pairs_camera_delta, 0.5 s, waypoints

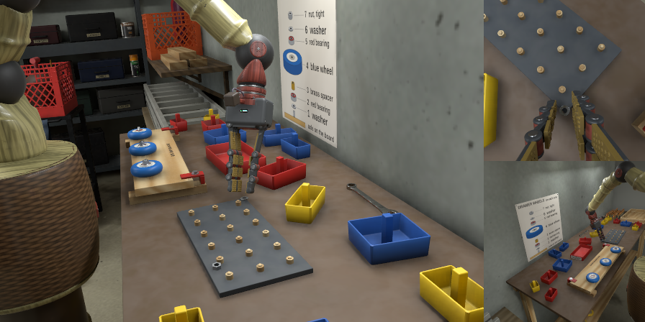R 2 47 948, -9 100 -2, -90 -7 43, 23. Base. Camera 387, -7 -95 -31

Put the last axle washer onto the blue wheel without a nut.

position x=+3 y=+15 z=+6 rotation rx=+0.3 ry=+2.7 rz=+1.0 | base forward=+0 left=+0 turn_left=+0.0
